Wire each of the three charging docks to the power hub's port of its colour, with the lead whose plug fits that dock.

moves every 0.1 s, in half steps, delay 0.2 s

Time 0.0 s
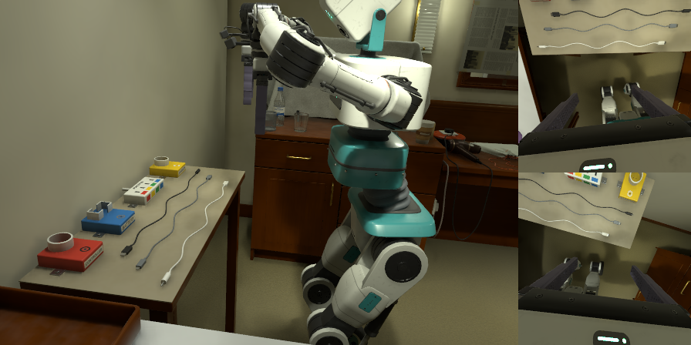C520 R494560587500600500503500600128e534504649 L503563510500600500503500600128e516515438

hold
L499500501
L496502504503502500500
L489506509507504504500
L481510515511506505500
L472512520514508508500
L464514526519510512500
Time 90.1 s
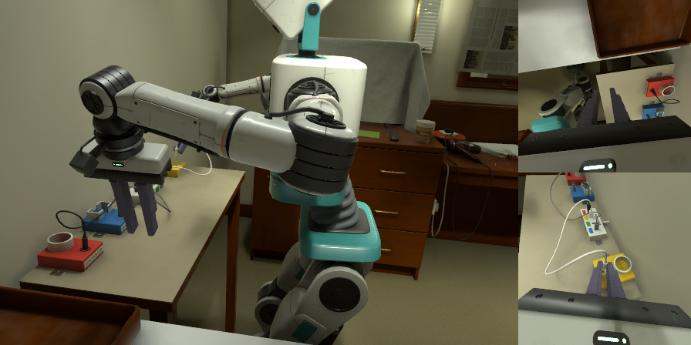C520 R430614609460571441417500556011e529548643 L452590414505595530401500515026e519539370

R500504500
R500508500
R500512500
R500512500
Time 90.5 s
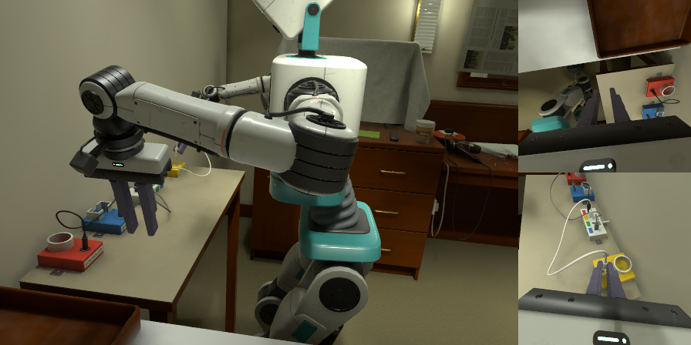C520 R430614609460571441417500556011e529548643 L452590414505595530401500515026e519539370

R500512500
R500512500
R500510500
R500508500
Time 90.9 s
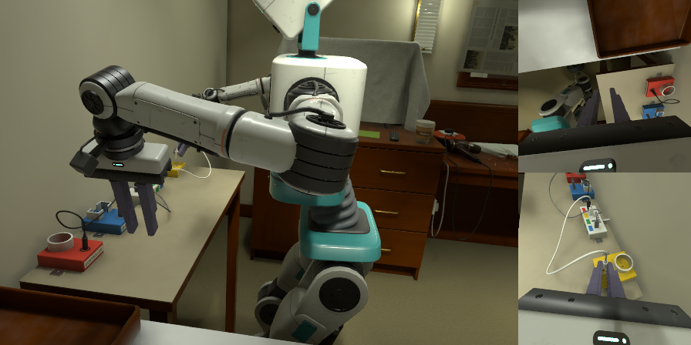C520 R430617609460571441417500556011e529549643 L452590414505595530401500515026e519539370

R500510500
R501510499
R501510499
R500510500
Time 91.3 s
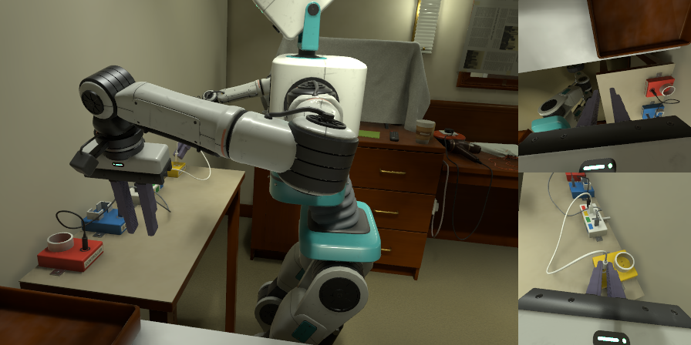C520 R430619609460571441417500556011e528550643 L452590414505595530401500515026e519539370

R500510500
R501512501
R501514501
R501516501
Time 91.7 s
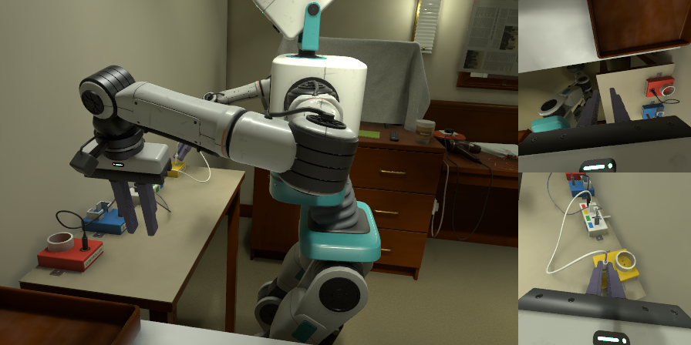C520 R430621609460570441417499556011e528550642 L452590414505595530401500515026e519539370

R503518500
R503518500
R504522501
R506526500e493502499
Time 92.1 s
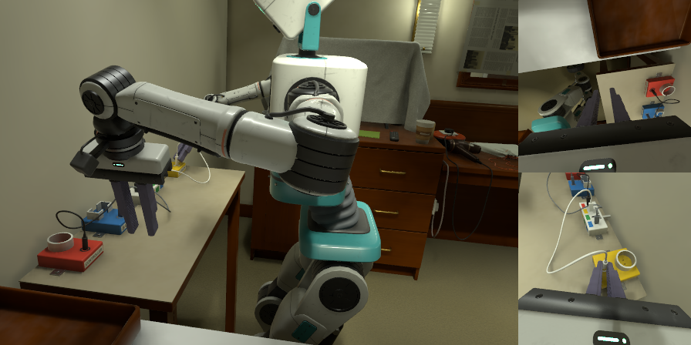C520 R430622609459570441417499556011e528551642 L452590414505595530401500515026e519539370

R506530500501500496500e493500499
R507532498
R508532500
R510534498
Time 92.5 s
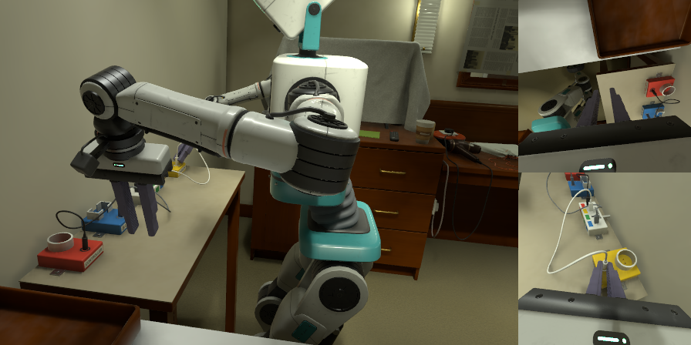C520 R430623609459569440417499556011e527551642 L452591414505595530401500515026e519539370

R510538498
R499504501500500500500
hold
hold
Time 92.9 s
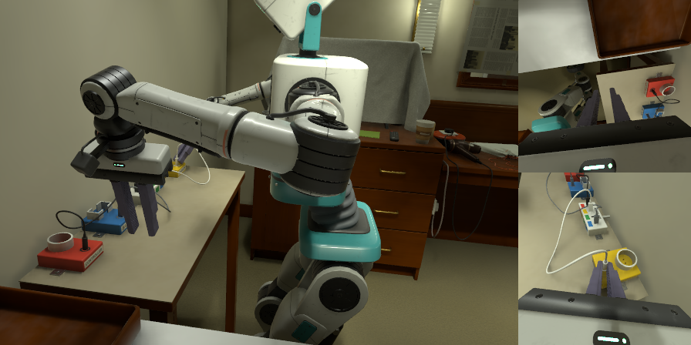C520 R430623609458568440417499556011e528551642 L452591414505595530401500515026e519539370

hold
hold
hold
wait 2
R499506501
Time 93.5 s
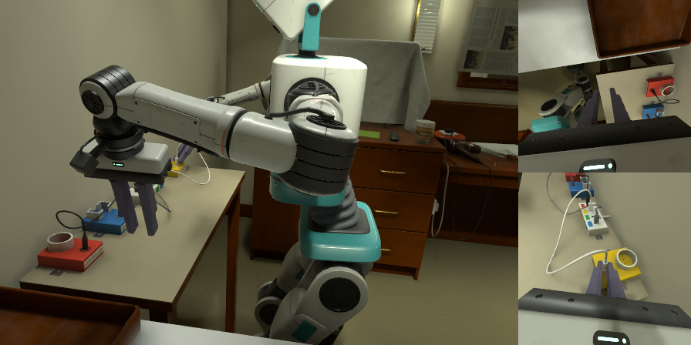C520 R430623609458568439417499556011e528551642 L452590414505595530401500515026e519539370

hold
hold
R500500500500500500500
hold
hold
hold
R500500500500500500514
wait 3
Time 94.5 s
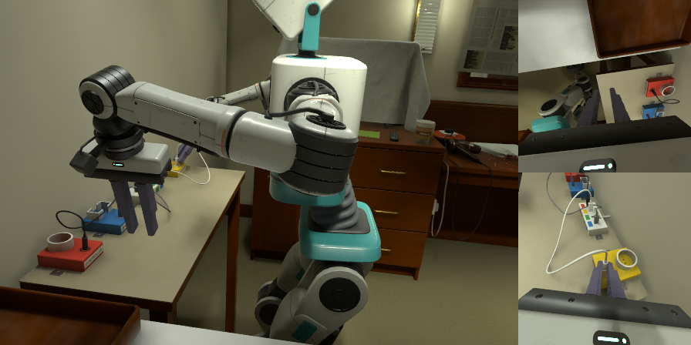C520 R430623609458568439417499556011e528551642 L452590414505595530401500515026e519539370

hold
hold
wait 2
R503496508
R510486518
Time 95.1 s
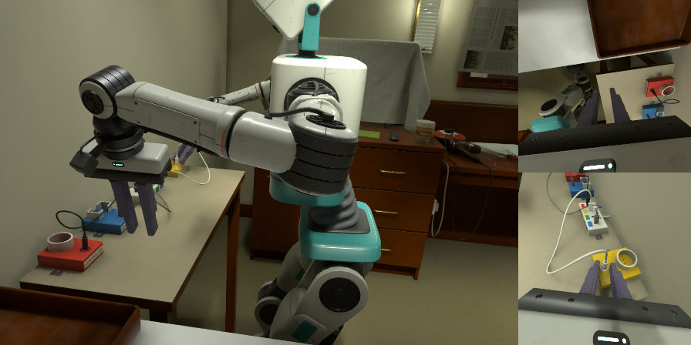C520 R430623609458568439417499556025e528551642 L452590414505595530401500515026e519539370

R520470531
R529454539501500499511
R539444540
R549440533500500500530
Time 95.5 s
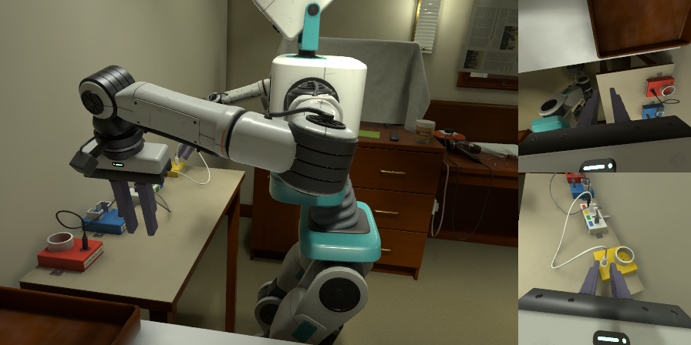C520 R434617615458568440417499556025e533548643 L452590414505595530401500515026e519539370

R560436521
R570436511500500500534
R572442503
R571450496
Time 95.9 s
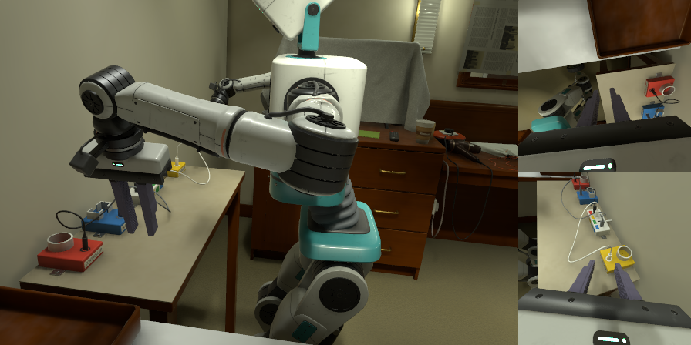C520 R447603620458568441418498557060e547541644 L452590414505595530401500515026e519539370

R568458490
R561462489
R547474492
R530484495
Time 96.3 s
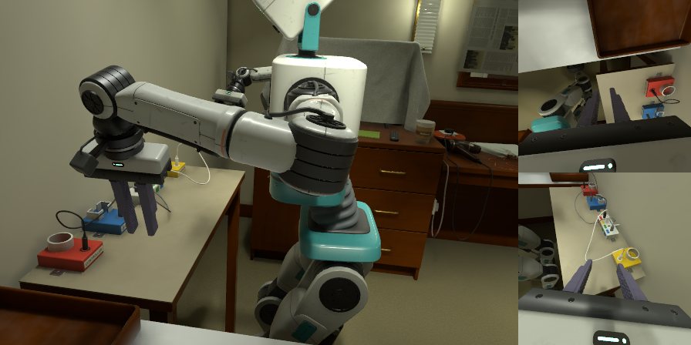C520 R462593619458569441418498557060e563534641 L452590414505595530401500515026e519539370

R513492498
R503498500
hold
hold
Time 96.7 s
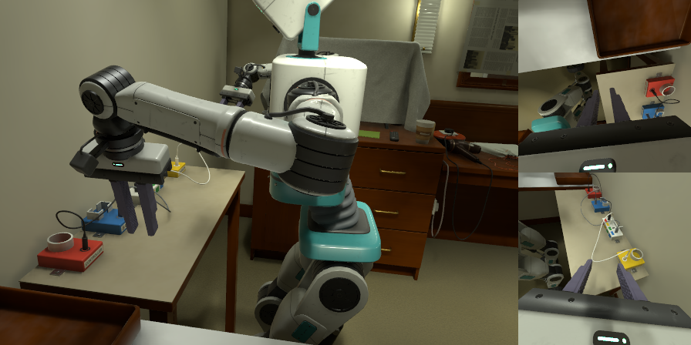C520 R466591618458568440418499557060e566533640 L452590414505595530401500515026e519539370

hold
hold
hold
hold
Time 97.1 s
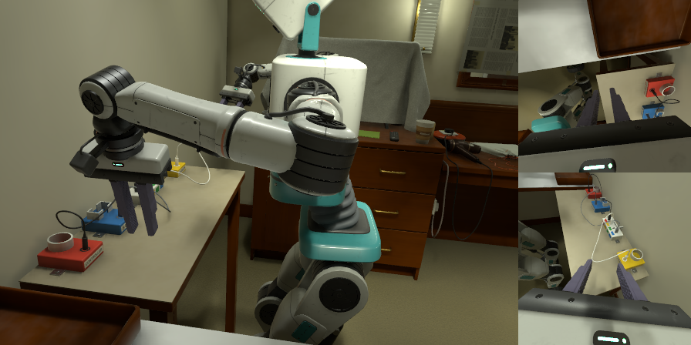C520 R466591618458568440417499556060e566533640 L452590414505595530401500515026e519539370

hold
hold
hold
hold
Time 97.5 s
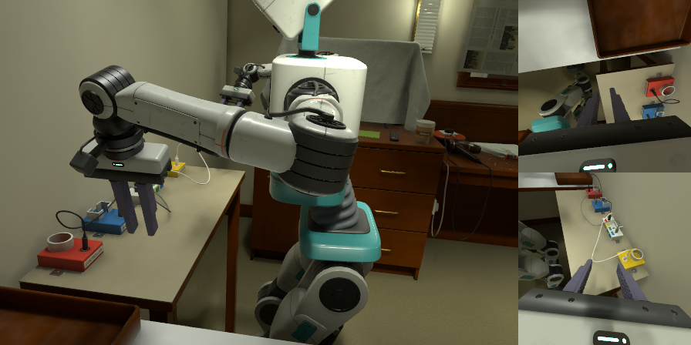C520 R466591618458568440417499556060e566533640 L452590414505595530401500515026e519539370

done
